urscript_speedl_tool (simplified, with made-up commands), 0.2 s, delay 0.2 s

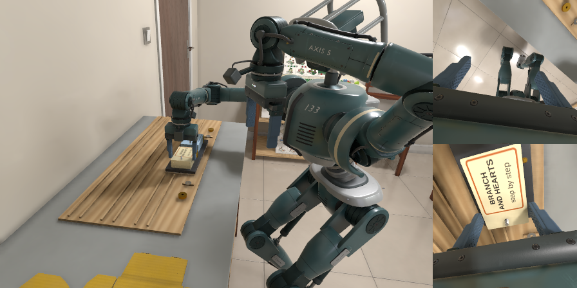R -114 494 922, 0 100 -1, 99 0 -15, 78. L 105 252 594, 0 100 0, -27 0 96, 110. Base. Camera 560, 1 43 90, 100 -2 0

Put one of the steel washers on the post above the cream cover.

right: speedl(in_tool([0.000, 0.000, -0.039, 0.00, 0.00, 0.00]), a=5)
right: rq_move(61)
left: speedl(in_tool([0.000, 0.000, 0.000, 0.00, 0.00, 0.00]), a=5)
left: rq_move(0)
set_base([0.000, 0.000, 0.00])
